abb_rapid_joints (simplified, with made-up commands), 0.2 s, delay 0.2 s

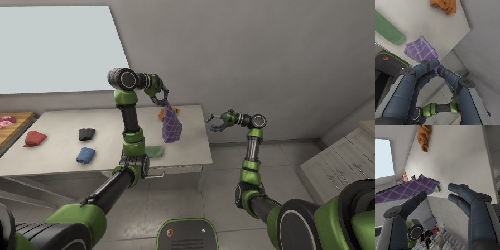R joints 19 18 99 91 -88 117, 609 -166 1031, 27 74 -62, -21 -58 -79, 40, tips 0 -29 146, 12 28 147, -12 28 147. L joints -3 40 116 38 -99 163, 634 85 1193, 27 -28 -92, 64 -67 39, 0, tips 0 4 146, 12 -5 146, -12 -5 148. Torso joints 597. Base. Head -3 49. Camera 113 -5 1600, 66 -3 -75, -5 -100 0
T_ROB_R: MoveAbsJ [18.5,18.2,98.7,90.9,-87.9,116.6], v10, fine, tool0;
T_ROB_R: g_MoveTo 40.0;
T_ROB_R: Set_thumb [0.0,-29.2,145.6];
T_ROB_R: Set_index [11.5,28.0,146.7];
T_ROB_R: Set_middle [-11.5,27.9,146.8];
T_ROB_L: MoveAbsJ [-3.3,40.1,115.6,37.8,-98.5,163.2], v10, fine, tool0;
T_ROB_L: g_MoveTo 0.0;
T_ROB_L: Set_thumb [0.0,4.5,146.0];
T_ROB_L: Set_index [11.5,-4.6,146.0];
T_ROB_L: Set_middle [-11.5,-4.7,147.9];
Set_torso [596.9];
Set_base [0.0,0.0,0.0];
Set_head [-2.8,48.7];

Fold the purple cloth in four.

T_ROB_R: g_MoveTo 40.1;
T_ROB_R: Set_index [11.5,29.1,146.6];
T_ROB_R: Set_middle [-11.5,28.3,146.7];
T_ROB_L: Set_thumb [0.0,-10.8,137.7];
T_ROB_L: Set_index [11.5,4.8,141.2];
T_ROB_L: Set_middle [-11.5,9.4,141.2];
Set_base [-0.1,0.1,0.0];
Set_head [-2.9,48.8];
